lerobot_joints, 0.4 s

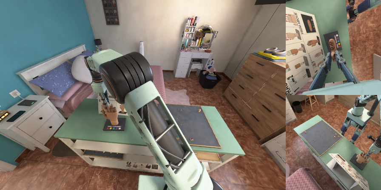R joints -51 39 -11 70 8 72 127, 452 420 1078, 0 1 -100, -100 -6 0, 17. Torso joints 398. Base. Camera 3 141 1544, 76 6 -64, 8 -100 0
{"j1.pos": -51.5, "j2.pos": 38.9, "j3.pos": -11.3, "j4.pos": 69.6, "j5.pos": 7.7, "j6.pos": 71.8, "j7.pos": 126.6, "grip.pos": 12, "t1.pos": 398.0, "forward.pos": 0.0, "left.pos": 0.0, "turn_left.pos": 0.0}

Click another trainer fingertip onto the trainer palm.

{"j1.pos": -51.2, "j2.pos": 39.1, "j3.pos": -11.2, "j4.pos": 69.1, "j5.pos": 7.9, "j6.pos": 72.5, "j7.pos": 126.4, "grip.pos": 22, "t1.pos": 397.4, "forward.pos": 0.0, "left.pos": -0.1, "turn_left.pos": 0.0}
